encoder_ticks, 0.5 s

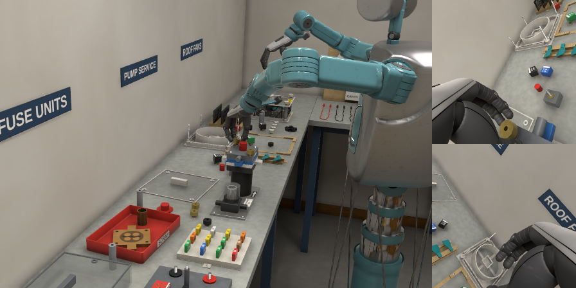R joints 78 73 -47 114 80 -81 23, 472 -339 346, 1 0 -100, 97 26 0, 36, tips 14 21 124, 24 72 125, 6 73 125. L joints 110 39 -120 108 64 -39 52, 513 118 180, -1 0 -100, -84 54 1, 30, tips 15 -25 124, 24 -69 125, 7 -69 125. Torso joints 334. Base. Camera 190 1695 699, 23 -92 -32, -97 -26 4
2935,2878,1509,3351,2962,1124,2315,36,14,21,124,24,72,125,6,73,125,3305,2487,684,3279,2781,1600,2640,30,15,-25,124,24,-69,125,7,-69,125,334,0,0,2048

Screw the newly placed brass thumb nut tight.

2970,2884,1476,3350,2971,1129,2318,36,15,21,124,24,73,125,6,73,125,3260,2323,767,3259,2717,1109,3343,30,16,-24,124,24,-69,125,7,-70,125,331,0,0,2048
